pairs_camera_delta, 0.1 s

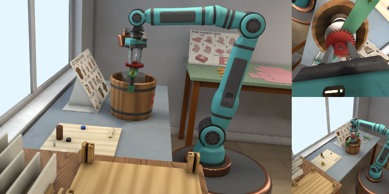R -58 -184 1687, -8 95 32, -74 15 -66, 44. Base. Camera 645, 8 -95 -31

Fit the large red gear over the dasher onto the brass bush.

position x=+0 y=-2 z=-1
